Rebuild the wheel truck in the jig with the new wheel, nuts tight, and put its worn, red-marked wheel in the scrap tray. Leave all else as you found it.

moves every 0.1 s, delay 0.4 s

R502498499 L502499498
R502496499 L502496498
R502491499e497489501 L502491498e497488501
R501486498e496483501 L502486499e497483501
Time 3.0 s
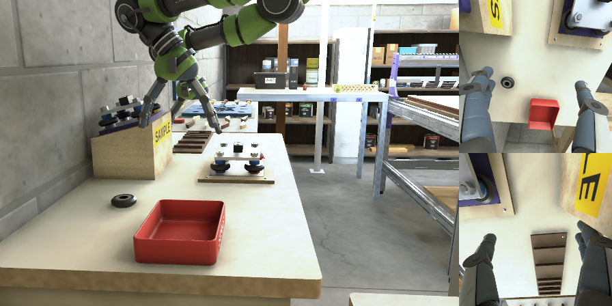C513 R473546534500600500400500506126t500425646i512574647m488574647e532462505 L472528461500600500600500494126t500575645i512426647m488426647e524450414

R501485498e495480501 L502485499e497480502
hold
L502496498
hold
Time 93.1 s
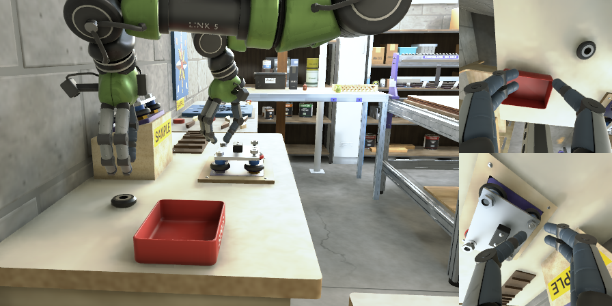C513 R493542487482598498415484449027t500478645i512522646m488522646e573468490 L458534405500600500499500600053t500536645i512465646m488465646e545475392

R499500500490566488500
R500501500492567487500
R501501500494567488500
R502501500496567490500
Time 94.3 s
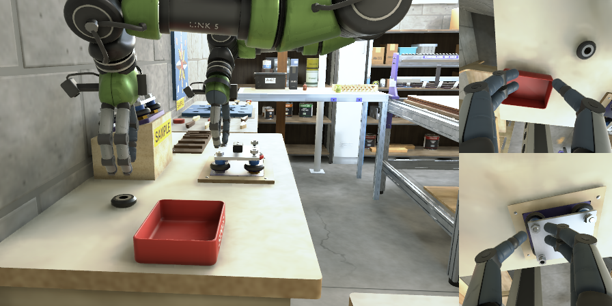C513 R493544488501600501526499597027t500478645i512522646m488522646e581473500 L458534405500600500499500600053t500536645i512465646m488465646e545475392

R500514499
R501513500500507501500
hold
hold
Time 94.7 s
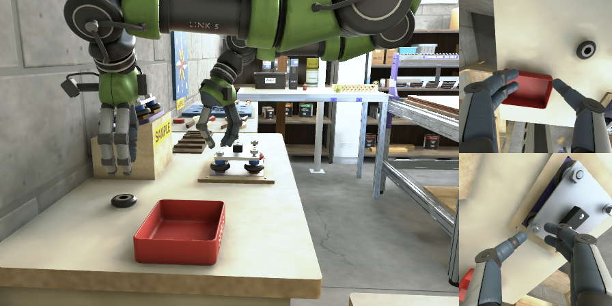C513 R493545488501600500584499554027t500478645i512522646m488522646e593478498 L458534405500600500499500600053t500536645i512465646m488465646e545475392

hold
R502499500500500500500
hold
hold
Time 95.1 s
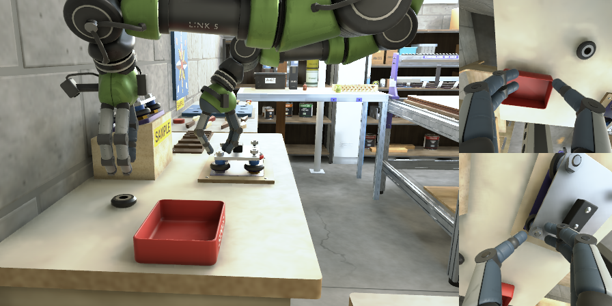C513 R493548488500600500590500544027t500478645i512522646m488522646e594478497 L458534405500600500499500600053t500536645i512465646m488465646e545475392

hold
R501500500500499500500t500508500i500493500m500492500
R502501500500498500500t500511500i500489500m500489500
R502501500t500503500i500498500m500499500
Rt500508497i500494498m500494498
R501500501500499500500t500503500i500497500m500497500
Rt500507498i500494499m500494499
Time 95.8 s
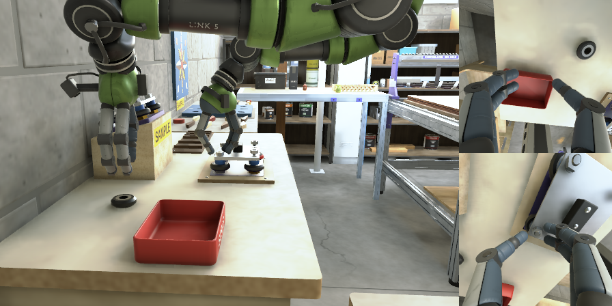C513 R493549487500600500590500544021t500481645i512519646m488519646e594478497 L458534405500600500499500600053t500536645i512465646m488465646e545475392

R501501501500499500500t500505498i500496499m500496499
R502502501500499500500t500504499i500497499m500497499
R502503501
R502504501500498500500
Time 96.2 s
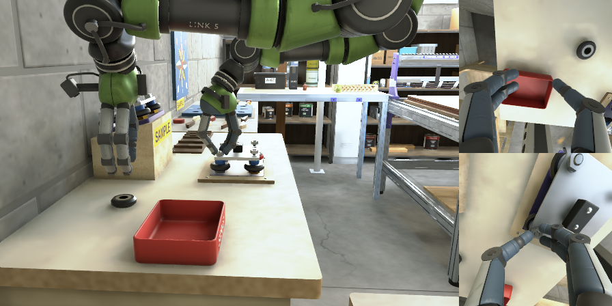C513 R493549487500600500589500546008t500488645i512513646m488513646e594478497 L458534405500600500499500600053t500536645i512465646m488465646e545475392

R502504500500494500500
R502504500500489500500
R502503500500483500500
R502503500500478500500t500505498i500496499m500496499
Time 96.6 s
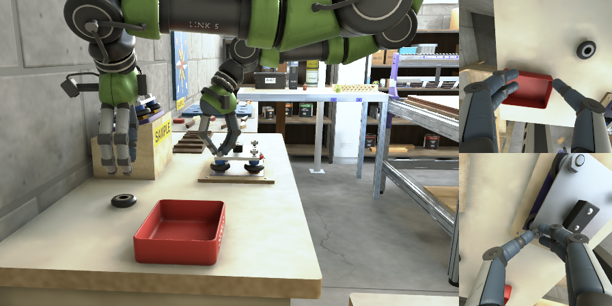C513 R493549487500600500588500547006t500488645i512512646m488512646e594478497 L458534404500600500499500600053t500536645i512465646m488465646e545475392

R502503500500472500500
R503503500500465500500t500506498i500495499m500495499
R503503501500453499500
R503503501499442499500t500507497i500494498m500494498
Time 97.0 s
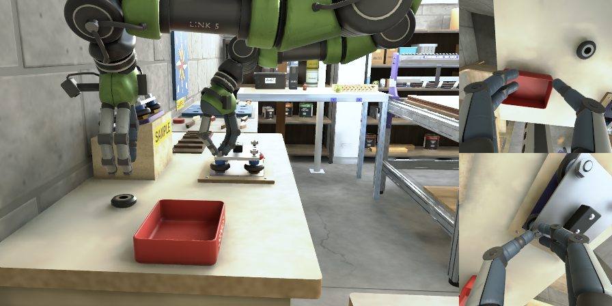C513 R493549487500600500581500558007t500489645i512512646m488512646e593478497 L458534405500600500499500600053t500536645i512465646m488465646e545475392

R503502501499434499500
R503501501499431500500t500509496i500493497m500493497
R503500501499430500500t500510496 L501499501
R503500501499430499500
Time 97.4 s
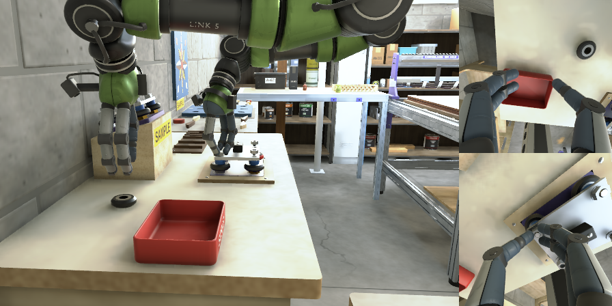C513 R493549487500600501549499587006t500489644i512512646m488512646e588476499 L459534404500600500499500600053t500536645i512465646m488465646e545475392

R503499502499430499500i500494498m500494498
R503499502500430499500t500505499i500498500m500497500
R503499502500431500500t500503499i500500501m500499500
R503499502500431500500
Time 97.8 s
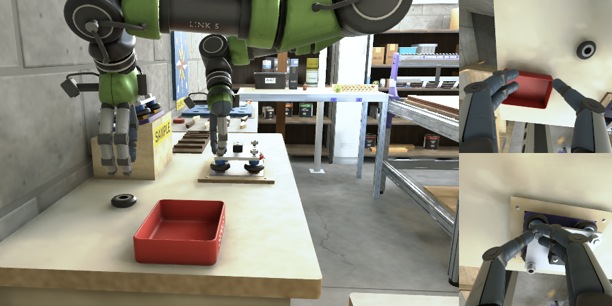C513 R494549487499600501473499596005t500489644i512511645m488511645e574469500 L458534404500600500499500600053t500536645i512465646m488465646e545475392

R503500502500430500500i500499500
R502499502501430500500
R502499502501430500500
R502500502501430499500
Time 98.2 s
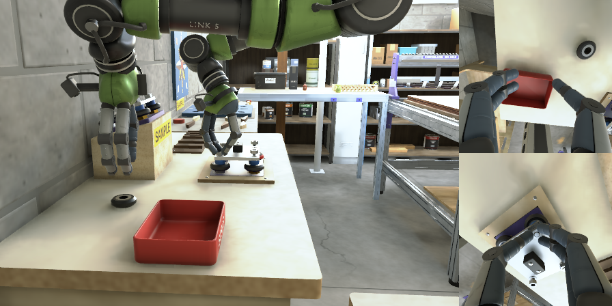C513 R494549487499600500412499547006t500488645i512511646m488511646e559457497 L458534404500600500499500600053t500536645i512465646m488465646e545475392

R501500502501430499500
R501500502501430499500
R501500502501430500500
R501500501501430501500
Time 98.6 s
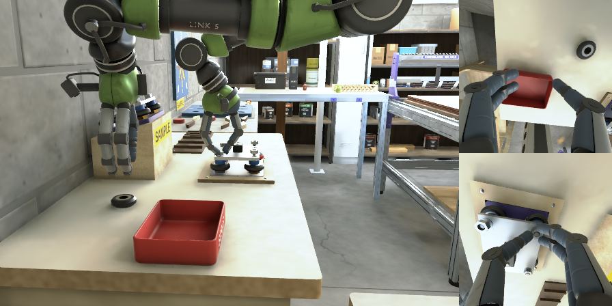C513 R494549488499600499405499469006t500488644i512511646m488511646e554451491 L458534405500600500499500600053t500536645i512465646m488465646e545475392

R500500501501430501500
R500500501501430501500
R500500500501430501500
R500500500501430501500
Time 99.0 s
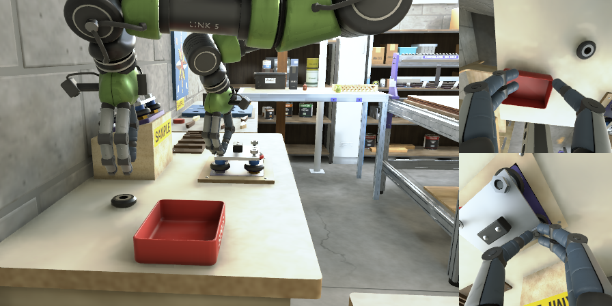C513 R494549488500600499457499410006t500488644i512511646m488511646e564461487 L458534405500600500499500600053t500536645i512465646m488465646e545475392

R501501500500430501500
R501501500500431501500
R501501499500433501500
R501501499500436502500
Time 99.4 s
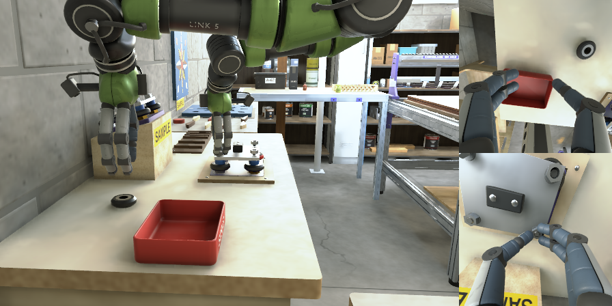C513 R493549488501600499535499406006t500488644i512511646m488511646e580472488 L458534405500600500499500600053t500536645i512465646m488465646e545475392

R501500500500452502500
R501500500500472502500
hold
hold
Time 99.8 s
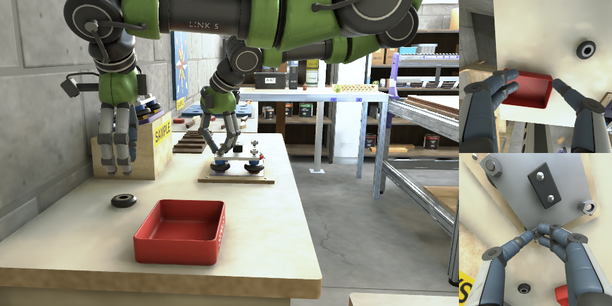C513 R493549488502600500591498460006t500488644i512511646m488511646e592477492 L458534405500600500499500600053t500536645i512465646m488465646e545475392

R501501501i500497499
hold
Rt500502500i500498499m500499500
Rt500501500i500499500
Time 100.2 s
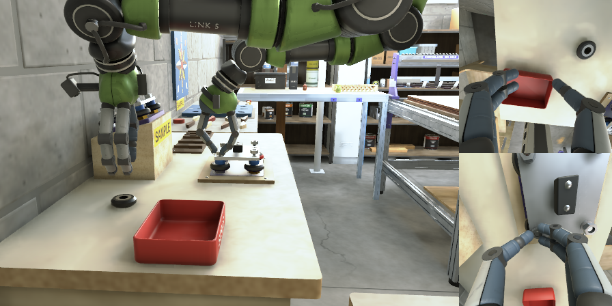C513 R493549488500600501600500492006t500488644i512512646m488512646e596479495 L458534405500600500499500600053t500536645i512465646m488465646e545475392

Rt500499500i500501500m500501500
R502501501499501500500t500497500i500503500m500502500
Rt500496500i500504500m500504500
R502500501500503500500t500494500i500507500m500506500
R501498501500509500500t500494500i500507500m500508500
R501495501500525500500i500505501m500507501
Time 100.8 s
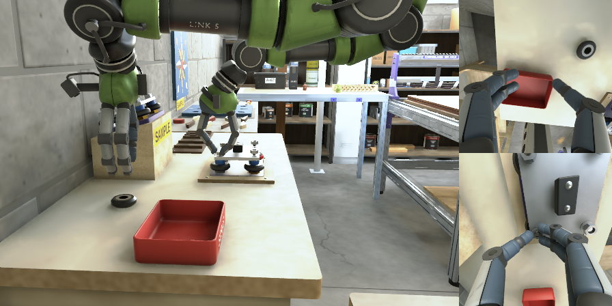C513 R493549488500600500600500492007t500488645i512512646m488512646e596479495 L458534404500600500499500600053t500536645i512465646m488465646e545475392

R501494501500543500500t500497501m500503501
R502495501500557500500
R501497501501564500500m500499500
R501498501501567501500
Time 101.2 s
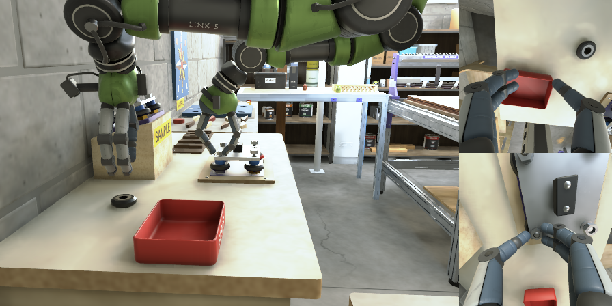C513 R493549488500600500599500488018t500482645i512518646m488517646e596479495 L458534405500600500499500600053t500536645i512465646m488465646e545475392

R501498501501568501500
R502499501501568500500
R502499502501569500500
R502499501500569500500
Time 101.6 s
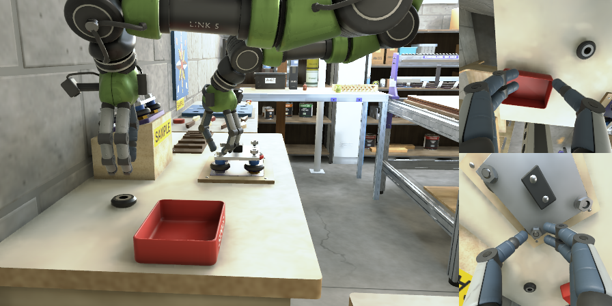C513 R494548488501600499577499436024t500479645i512521647m488521647e591477492 L458534405500600500499500600053t500536645i512465646m488465646e545475392

R503498501500569500500
R503498500500568499500
R503498500500568499500
R503498500500568499500
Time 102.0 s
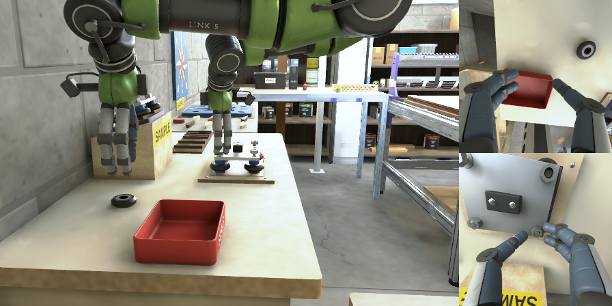C513 R494548488500600499509499400024t500479646i512521647m488520647e578470488 L458534405500600500499500600053t500536645i512465646m488465646e545475392

R503498501500568499500
R503498500500568499500
R503498500500568500500
R503498500500569500500
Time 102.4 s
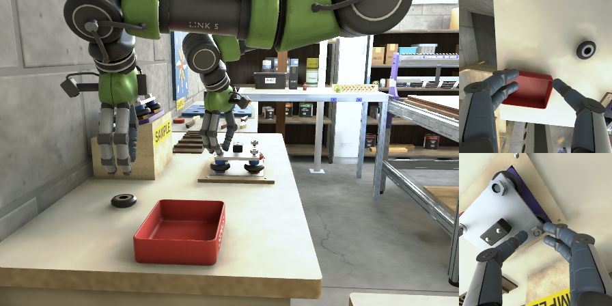C513 R494548488500600499434499425024t500479646i512521647m488520647e563460488 L458534405500600500499500600053t500536645i512465646m488465646e545475392

R503498500500568500500
R502498499499568500500
R502499499499568500500
R502499499499568500500
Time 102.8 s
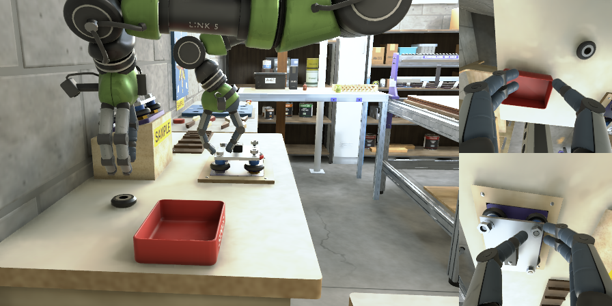C513 R494548488500600500400500494024t500479646i512521647m488520647e553451492 L458534405500600500499500600053t500536645i512465646m488465646e545475392

R501499499499568500500
R501499500499569500500
R501499500499569500500
R501499500500569500500
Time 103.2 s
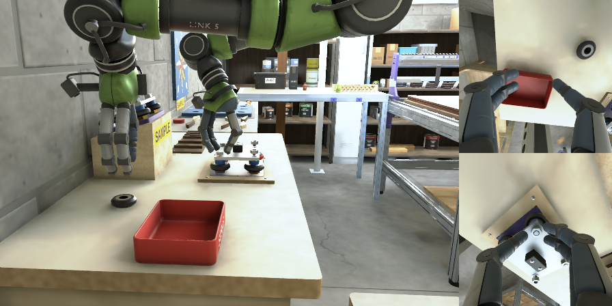C513 R494548487500600501426499568024t500479646i512521647m488520647e562460498 L458534405500600500499500600053t500536645i512465646m488465646e545475392

R501499500500566501500
R500499500500548501500
R501499500
hold
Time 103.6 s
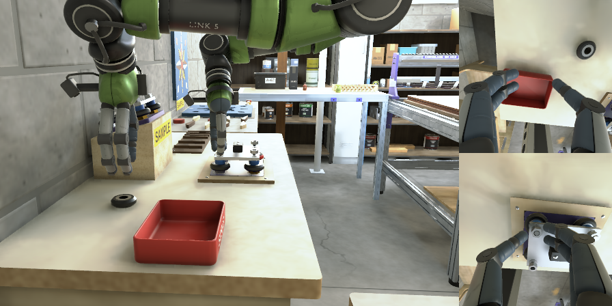C513 R494548487501600500498500600024t500479646i512521647m488520647e577471500 L458534405500600500499500600053t500536645i512465646m488465646e545475392

hold
hold
hold
R502502500t500505500i500494500m500495500
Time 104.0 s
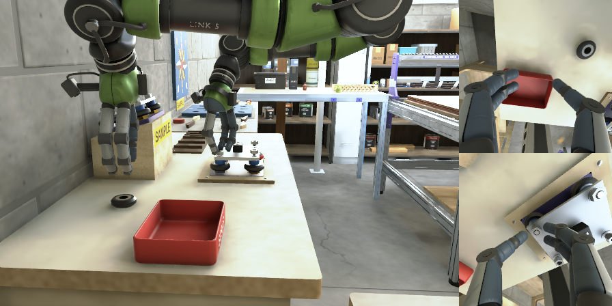C513 R493547487500600500556500583024t500479646i512521647m488520647e588476499 L459534405500600500499500600053t500536645i512465646m488465646e545475392

R501505501
Rt500505500i500494500m500495500
Rt500505500i500494500m500495500
R501500500500498500500t500505500m500495500
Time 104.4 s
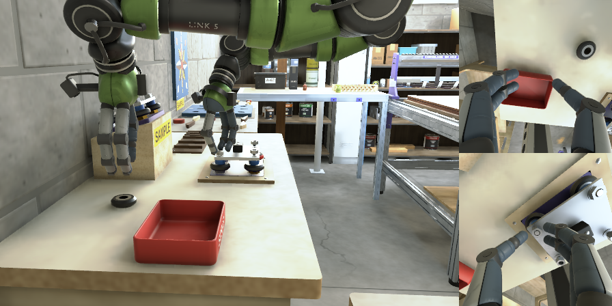C513 R493548487500600500557500582024t500479646i512521647m488520647e589476499 L458534405500600500499500600053t500536645i512465646m488465646e545475392

R502499500500493500500t500501499i500498499m500499499
R502499500500475500500t500505498i500496498m500496498
R502500500500455500500t500509496i500493497m500493497
R502499500500440500500t500510495i500492496
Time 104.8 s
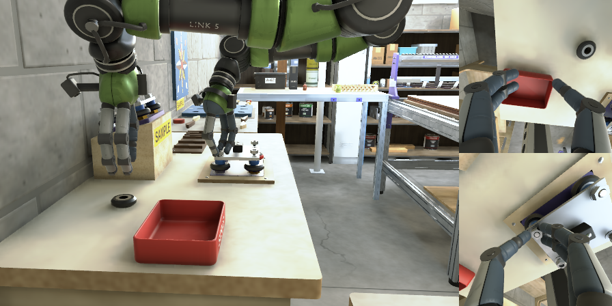C513 R493549487500600500556500583013t500485646i512514647m488515647e588476499 L458534405500600500499500600053t500536645i512465646m488465646e545475392

R503499500499434500500t500510496i500492497m500492498
R503499501499432500500t500510496i500492497
R503498501499432500500t500512496i500491497m500491497
R503498501500431499500t500513494i500489496m500490496
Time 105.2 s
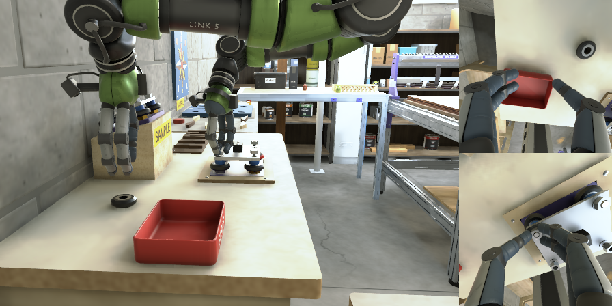C513 R494549487500600501535499593009t500487645i512512646m488513646e584474499 L458534405500600500499500600053t500536645i512465646m488465646e545475392

R503498501500431499500t500514494
R503498502500431499500
R502498502500432500500
R502498502501432501500
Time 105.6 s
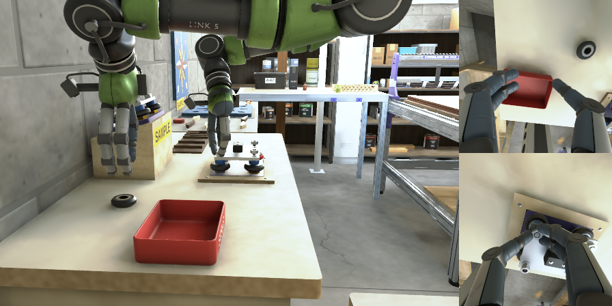C513 R494549487499600500459499591007t500487644i512511646m488512646e570466500 L458534405500600500499500600053t500536645i512465646m488465646e545475392

R502498502501431501500
R502498502501431500500
R501499502502431499500
R501499502502431499500
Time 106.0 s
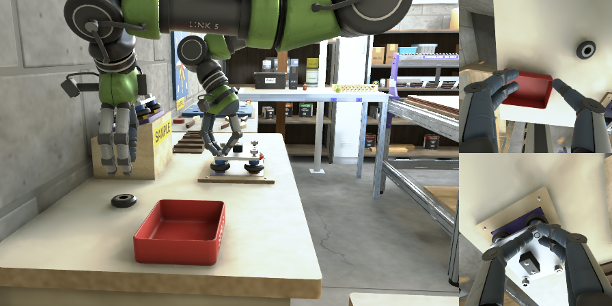C513 R494549487499600499406499535006t500488644i512511646m488512646e556454496 L458534405500600500499500600053t500536645i512465646m488465646e545475392

R500499502501431500500
R500499502501431501500
R500499501501431501500
R500499501501431501500
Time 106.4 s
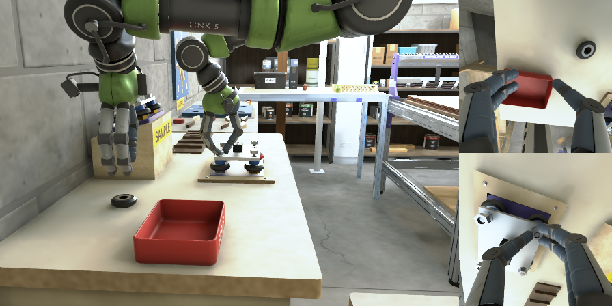C513 R494549488500600499410499457006t500488644i512511646m488512646e555453490 L458534405500600500499500600053t500536645i512465646m488465646e545475392

R500499501501431501500
R500499501500431502500
R500499500500431502500
R500499500500431502500
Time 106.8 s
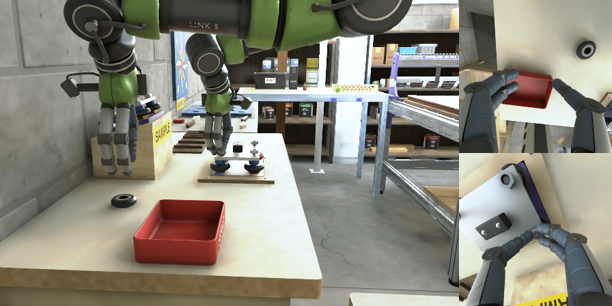C513 R494549488501600499468499405006t500488644i512511646m488512646e569464487 L458534405500600500499500600053t500536645i512465646m488465646e545475392

R500499500500431502500
R501499499500434502500
R501499499500437502500
R501499500500453502500
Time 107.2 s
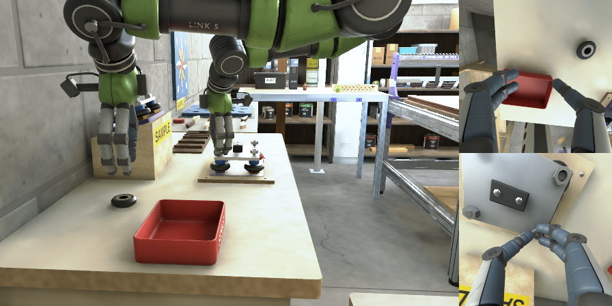C513 R493549488502600499545499411006t500488644i512511646m488512646e584474489 L458534405500600500499500600053t500536645i512465646m488465646e545475392

R500499501499473502500
hold
hold
hold
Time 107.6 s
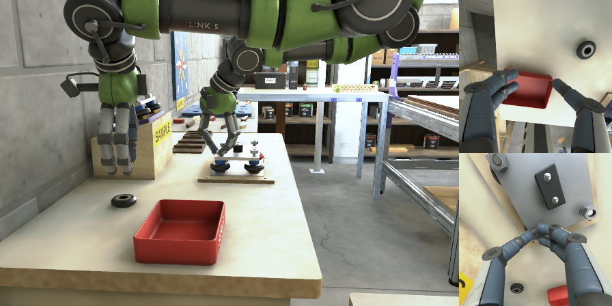C513 R493549488502600500595498468006t500488644i512510646m488511646e594478493 L458534405500600500499500600053t500536645i512465646m488465646e545475392

R501499501500500501500
hold
hold
Rt500508496i500493497m500493497
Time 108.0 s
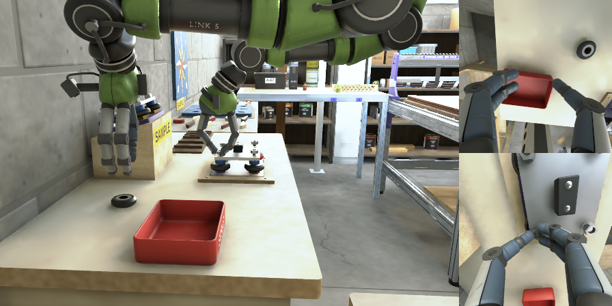C513 R493549488501600500600499492006t500488644i512511646m488512646e595479495 L459534404500600500499500600053t500536645i512465646m488465646e545475392

R501499501500501500500t500502499i500498499m500498499
R501499501500503500500t500499500i500501500m500501500
R501498501500507501500t500498500i500502500m500502500
R501496501500522501500t500497500i500503500m500503500
R502495502499539500500t500495500i500506500m500504500
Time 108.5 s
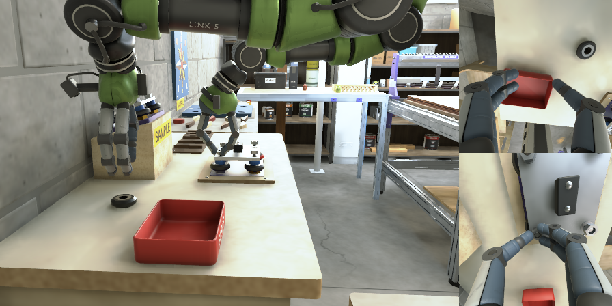C513 R493549488500600500600500492006t500488644i512511646m488512646e596479495 L458534405500600500499500600053t500536645i512465646m488465646e545475392

R501495502500555500500t500494501i500507500m500505500
R501496501500563500500t500496501i500505500
R501498501501567501500i500502500m500502500
R501498501501568501500
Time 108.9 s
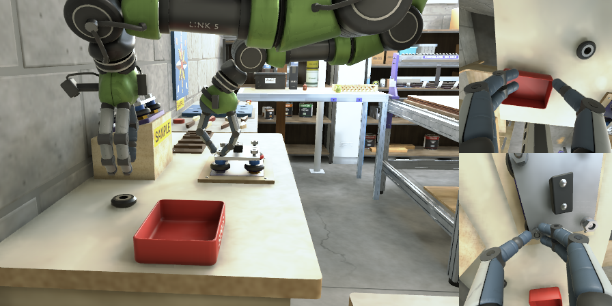C513 R493549488500600500597500478012t500485644i512514646m488515646e596479494 L458534405500600500499500600053t500536645i512465646m488465646e545475392

R501499501501569501500
R502498501501569500500
R503499501500569500500
R503498501500568500500
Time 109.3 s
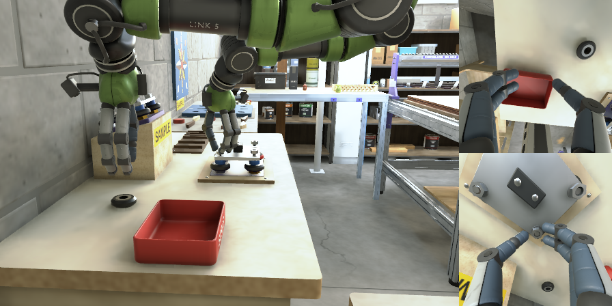C513 R494548488501600499558499419021t500480645i512519646m488519646e589476491 L458534405500600500499500600053t500536645i512465646m488465646e545475392

R503498501500568499500
R503498500500568499500
R503498500500568499500
R503498500500568499500
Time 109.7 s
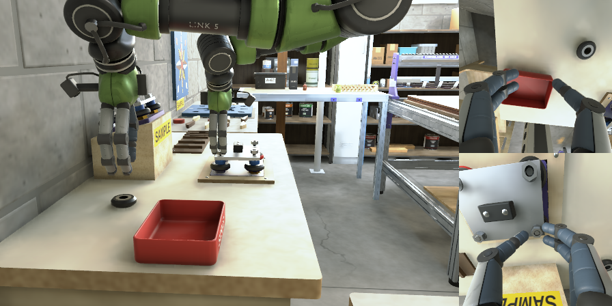C513 R494548488499600499482499402021t500480645i512519646m488519646e575469487 L458534405500600500499500600053t500536645i512465646m488465646e545475392

R503498500500568500500
R503498500500568500500
R503498500500569500500
R502498499499569500500
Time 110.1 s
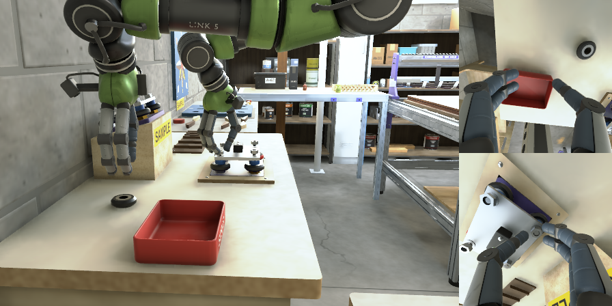C513 R494548488499600500417499444022t500480645i512519646m488519646e560458488 L458534405500600500499500600053t500536645i512465646m488465646e545475392

R502499499499568500500
R502499500499568500500
R502499500499568500500
R502499500499568500500
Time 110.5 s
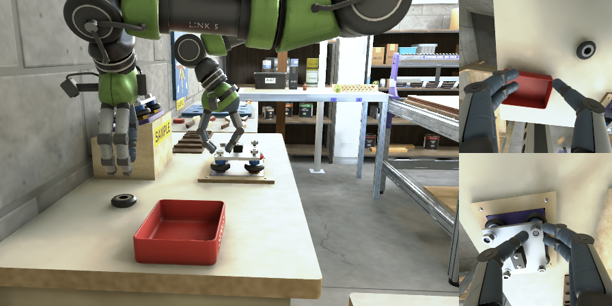C513 R494548488499600501402499521022t500480645i512519646m488519646e555453493 L458534405500600500499500600053t500536645i512465646m488465646e545475392

R501499499499568500500
R501499499499568500500
R500499500499569501500
R501499501500568501500
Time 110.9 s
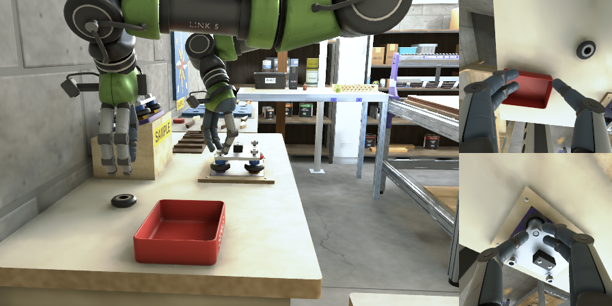C513 R494548487500600501447499585022t500480645i512519646m488519646e565463499 L458534405500600500499500600053t500536645i512465646m488465646e545475392

R501499500499552501500
R501499500499530501500
hold
hold
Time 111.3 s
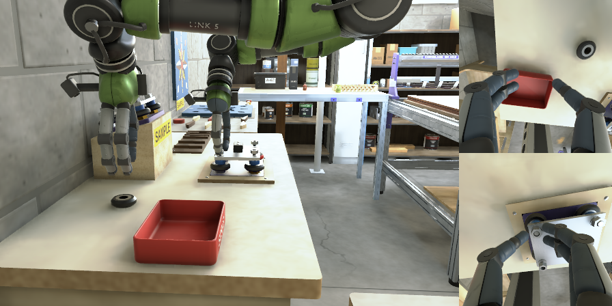C513 R493548487500600500524499597022t500480645i512519646m488519646e580472500 L458534405500600500499500600053t500536645i512465646m488465646e545475392

hold
hold
R502502500501500500500t500505500i500495500m500496500
R502504500
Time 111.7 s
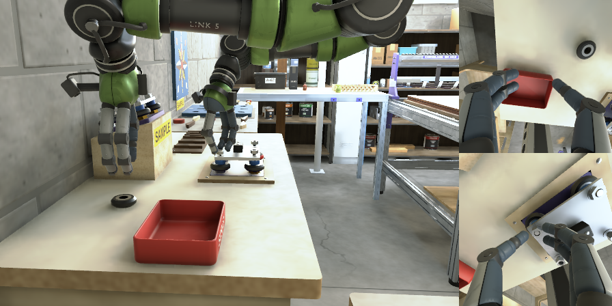C513 R493548487500600499557501582022t500480645i512519646m488519646e589476499 L459534405500600500499500600053t500536645i512465646m488465646e545475392

Rt500505500m500496500
R501502500500499500500t500505500i500495500m500496500
R501500501500498500500i500496500m500496500
R501500501500493500500t500501500i500499500m500501500
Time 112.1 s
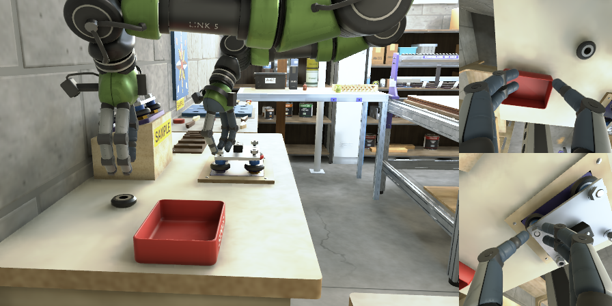C513 R493548487500600500557500582018t500482645i512517647m488518646e589476499 L458534405500600500499500600053t500536645i512465646m488465646e545475392

R502500501500475500500t500505497i500496498m500496498
R502500500500455500500t500512494i500492496m500491496
R502499500500440500500t500516492i500490495m500488495
R503499501499433500500m500490496
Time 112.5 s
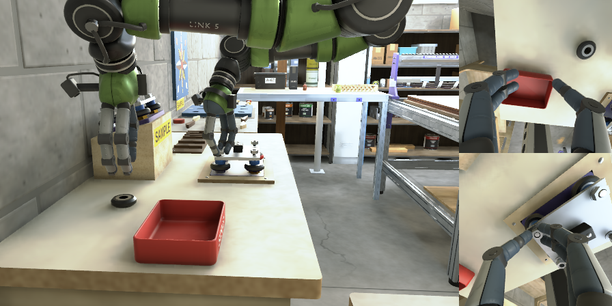C513 R493549487500600500556500583010t500486646i512513647m488515647e588476499 L458534405500600500499500600053t500536645i512465646m488465646e545475392

R503498501499431499500t500514494
R503498502499431499500
R502498502500432499500
R502498502500432499500i500492497
